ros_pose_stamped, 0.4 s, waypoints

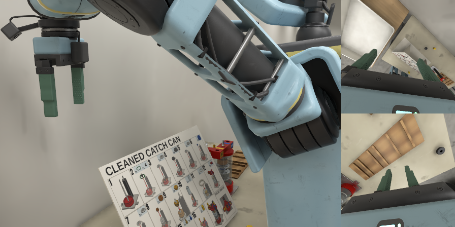R 270 -544 115, 1 0 -100, -37 -93 -1, 37. L 401 356 412, 1 0 -100, 40 -92 0, 110. Base. Camera -50 755 515, 48 -85 -21, -87 -49 -2
right_pose: {position: {x: 0.2700, y: -0.5440, z: 0.1151}, orientation: {x: -0.982, y: 0.189, z: -0.003, w: 0.002}}
right_gripper: {position: 0.0365}
left_pose: {position: {x: 0.4015, y: 0.3564, z: 0.4124}, orientation: {x: 0.979, y: 0.202, z: 0.003, w: 0.000}}
left_gripper: {position: 0.1100}
base: {forward: 0.0000, left: 0.0000, turn_left: 0.000}

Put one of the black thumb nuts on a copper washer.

right_pose: {position: {x: 0.2180, y: -0.6638, z: 0.0777}, orientation: {x: -0.982, y: 0.189, z: -0.002, w: -0.001}}
left_pose: {position: {x: 0.4017, y: 0.3563, z: 0.4112}, orientation: {x: 0.979, y: 0.202, z: 0.001, w: 0.000}}
base: {forward: -0.0001, left: -0.0001, turn_left: 0.000}
